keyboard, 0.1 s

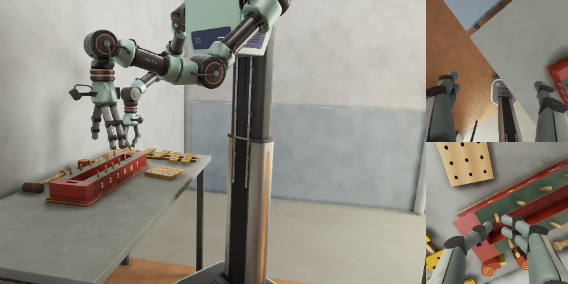R -381 326 1500, 0 99 -10, -58 -9 -81, 14, tips 0 -16 145, 12 15 147, -12 15 146. L -276 167 832, 0 100 0, -64 0 77, 126, tips 0 75 145, 12 -74 147, -12 -74 147. Base. Camera 1222, 0 20 98, 100 -2 0

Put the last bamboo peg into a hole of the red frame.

R> a1 r2 s3 i2 l2 x1
